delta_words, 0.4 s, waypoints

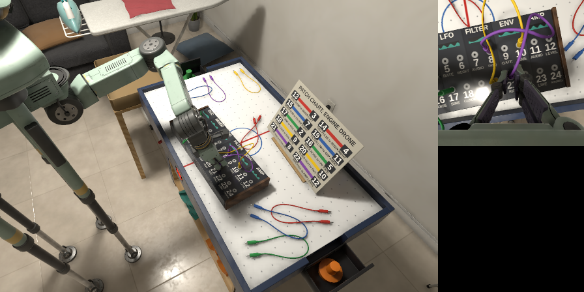R 4 805 572, 36 92 12, 33 0 -94, 11. Base. Camera 1660, 0 78 63, 100 0 0

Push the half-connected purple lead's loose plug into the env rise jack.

R left 3 down 5 tipleft 1 close 10 B500500500
